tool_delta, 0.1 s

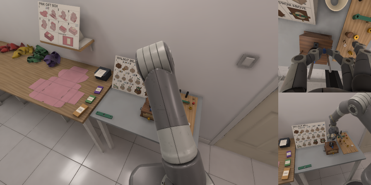R 153 749 626, 5 100 -1, 97 -5 -25, 8, tips 0 -18 175, 30 95 176, 0 14 177, -30 99 175. Base. Camera 900, 0 74 67, 100 0 0

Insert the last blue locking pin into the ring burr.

R501473498500500500492t500505498i500499500m500490496r500500500 B500500500
